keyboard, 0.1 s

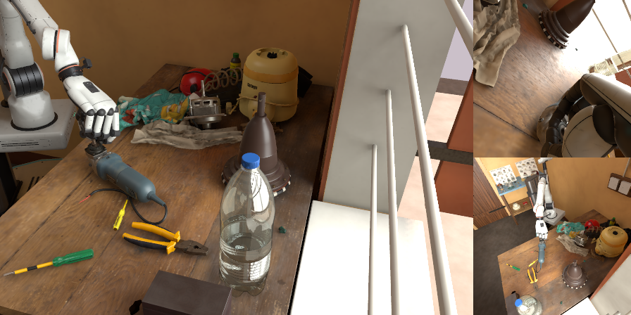R -378 686 1053, -12 96 -26, 92 1 -40, 0, tips 24 56 155, 26 77 157, 10 64 89, -14 60 80, -31 59 72. Base. Camera 1511, 2 56 83, 100 -3 0

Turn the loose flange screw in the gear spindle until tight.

> thumb -1 -2 1 index -1 3 1
